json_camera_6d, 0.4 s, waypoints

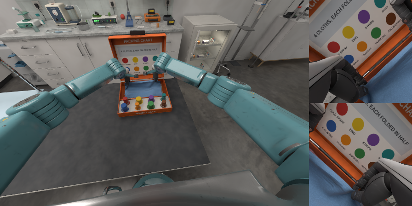R 6 -162 686, -1 54 84, -14 -84 53, 0, tips 15 32 124, 21 46 124, 3 44 124. L -173 -135 675, -1 53 85, 13 84 -53, 0, tips 14 -37 123, 21 -47 125, 3 -46 125. Base. Head -8 52. Camera 522, 0 -62 -79
{"right": {"position": [0.006, -0.162, 0.686], "rotation": [-0.990, 0.111, -0.088, -0.141, -0.836, 0.530], "gripper": 0.000, "thumb": [0.015, 0.032, 0.124], "index": [0.021, 0.046, 0.124], "middle": [0.003, 0.044, 0.124]}, "left": {"position": [-0.173, -0.135, 0.675], "rotation": [0.991, -0.107, 0.083, 0.135, 0.839, -0.527], "gripper": 0.000, "thumb": [0.014, -0.037, 0.123], "index": [0.021, -0.047, 0.125], "middle": [0.003, -0.046, 0.125]}, "base": [0.000, 0.000, 0.000], "head": [-0.139, 0.907]}

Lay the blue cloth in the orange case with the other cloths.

{"right": {"position": [0.004, -0.164, 0.709], "rotation": [-0.991, 0.103, -0.085, -0.132, -0.857, 0.498], "gripper": 0.000, "thumb": [0.018, 0.064, 0.111], "index": [0.018, 0.027, 0.114], "middle": [0.006, 0.036, 0.120]}, "left": {"position": [-0.175, -0.137, 0.696], "rotation": [0.991, -0.109, 0.081, 0.135, 0.856, -0.498], "gripper": 0.000, "thumb": [0.019, -0.065, 0.110], "index": [0.018, -0.027, 0.113], "middle": [0.005, -0.036, 0.119]}, "base": [0.000, 0.000, 0.000], "head": [-0.139, 0.907]}
